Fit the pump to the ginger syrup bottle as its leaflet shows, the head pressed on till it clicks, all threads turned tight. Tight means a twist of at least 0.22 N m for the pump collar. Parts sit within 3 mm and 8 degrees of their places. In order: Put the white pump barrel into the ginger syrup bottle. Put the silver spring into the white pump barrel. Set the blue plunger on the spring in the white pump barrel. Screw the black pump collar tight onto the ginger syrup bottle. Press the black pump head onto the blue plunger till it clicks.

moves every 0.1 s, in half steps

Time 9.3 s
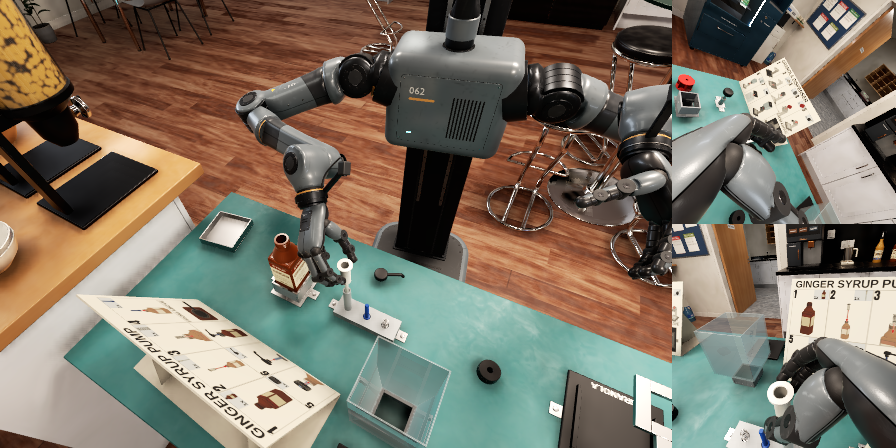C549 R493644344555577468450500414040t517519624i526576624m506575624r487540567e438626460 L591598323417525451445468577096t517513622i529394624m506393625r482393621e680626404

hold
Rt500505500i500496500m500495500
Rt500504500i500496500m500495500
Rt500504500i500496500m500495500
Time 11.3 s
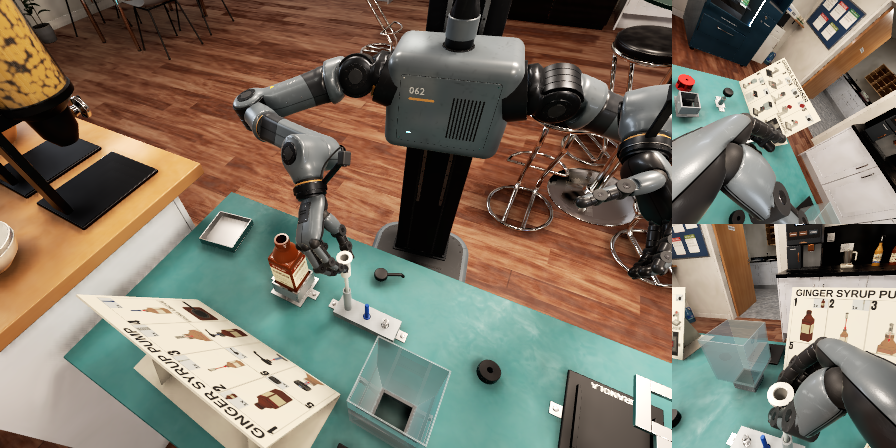C549 R493636344554577468449500414016t517530623i525561624m506562624r487540562e438624459 L591598323417525451445468577096t517513622i529394624m506393625r482393621e680626404

R500414500500498500500m500496499r500501498
R497404503e490448487
R490400507
R470408515
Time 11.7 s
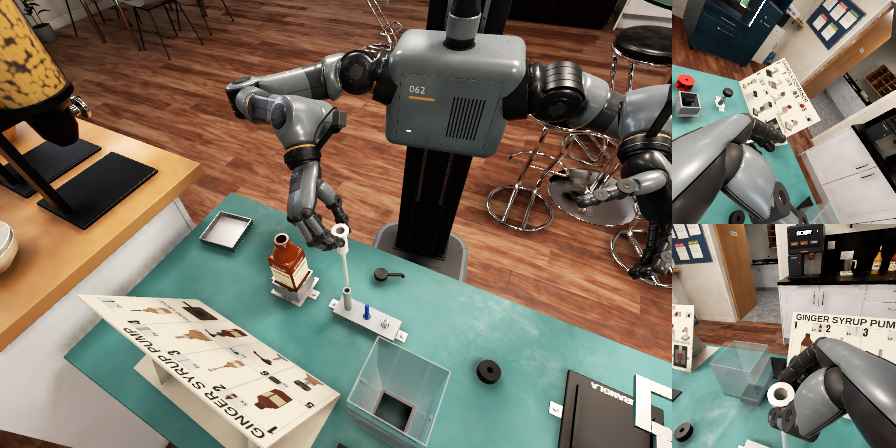C549 R492616345555577468450500413016t517529623i525561624m506561624r487541560e436614456 L591598323417525451445468577096t517513622i529394624m506393625r482393621e680626405

R447422528
R430434539
R422442543
R422446543
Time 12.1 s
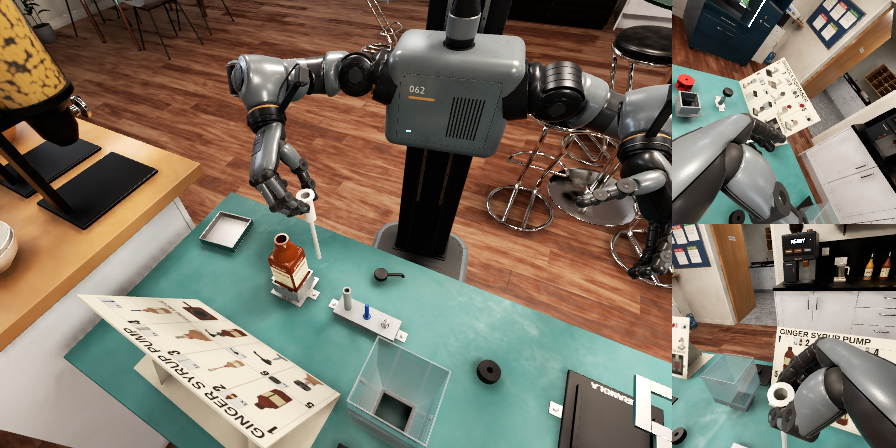C549 R477602353555577468450500413016t517529623i525561624m506561624r487541560e435606467 L591598323417525451445468577096t517513622i529394624m506393625r482393621e680626405

R424448542e505514528
R430460539e504526518
R438482534
R453498526
